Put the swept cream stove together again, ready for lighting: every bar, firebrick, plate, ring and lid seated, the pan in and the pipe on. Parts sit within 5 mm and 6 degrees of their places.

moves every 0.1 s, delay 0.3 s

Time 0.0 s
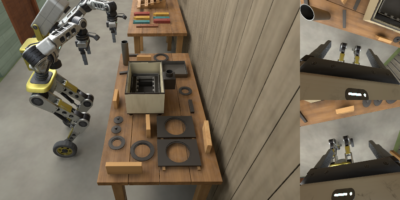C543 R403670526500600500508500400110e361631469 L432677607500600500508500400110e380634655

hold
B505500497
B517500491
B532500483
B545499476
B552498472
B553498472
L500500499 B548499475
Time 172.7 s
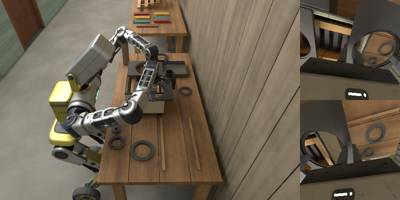C543 R499704478502600499500498400016e477660413 L498705518503600500503500400017e448654575

R486501541 L486502537e473519524
R491509528 L491509524
R496513514502502499500 L496513510
R498508505 L499508501
hold
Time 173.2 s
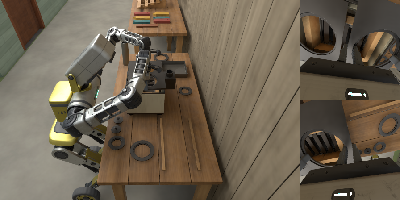C543 R490704500503600499501499400016e475660431 L489705540503600500503500400017e434663588

hold
L500496498
hold
R500494502 L500494498501498499500
R500494501503502500500 L500493497501498500500
R500499501 L500498497
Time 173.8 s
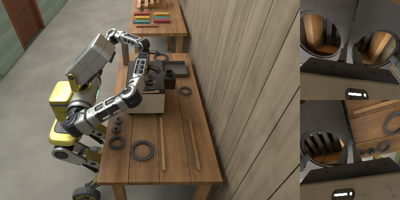C543 R489709502503600499501499400016e475661432 L489710542503600500503500400017e433665589

R499505501 L500505497
R497504502 L498504498
R495499502 L496499498
R496497502501501501500 L496497498500498501500
R499498502501501502500 L499498498500498502500
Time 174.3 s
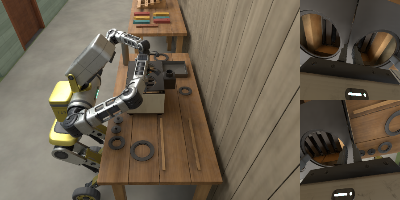C543 R488712502503600500500500400016e476663431 L488712542503600501503501400017e434665589

R500498501502502503500 L501498497500498502500
R501497502 L501497498499498501500
L501497498
R500495502501502500500
hold
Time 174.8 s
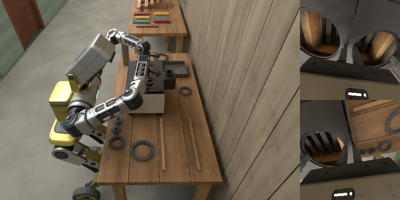C543 R488713502499600500501500400016e477664431 L488713541499600502503502400017e435665589

hold
R499499502501502500510 L500496498500498500510
R499499502501502500507 L500496498500498500507
R500499500
hold
R501495498 L500496501
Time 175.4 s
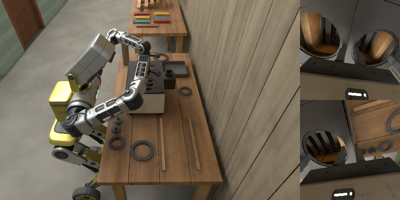C543 R488712502500600501500501400023e477664431 L488712541499600502504502400024e435665589

R500485496500501500500 L499487501500498500500
R499481485500504500500 L497480507500494500500
R498484468500510500500e500487468 L494478516499487500500
R498497455500514500533e502491453 L492482524499480499506
R498514449500516500500e503501447 L490489529500476499500
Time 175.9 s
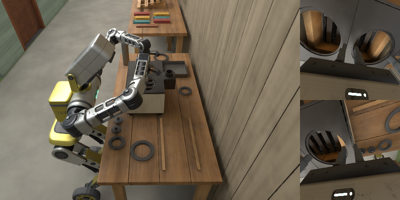C543 R488707497500600501494501400023e476662428 L487706543499600501511501401024e434664589

R498527448500516500500e502509447 L489497531500475500500
R498534451500515500500e499513450 L488501532500475500500
R497538454499514501500e497515455 L488503530500476500500
R498540455499513501500 L490504528500477500500
R498542456500513500500 L492504523500481500500
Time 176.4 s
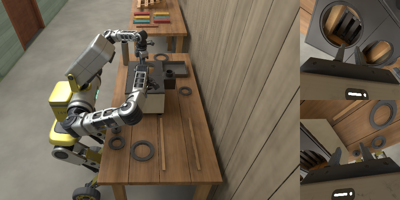C543 R487716473501600502468502405056e477663400 L482702558500600500550500413030e424671594

R498542457500514500500 L494504518500486500500
R498541457499513500500 L496502511500491500500
R498542456499513500500 L498501505
R498540458500513500500e482518466
R498536463500511500500
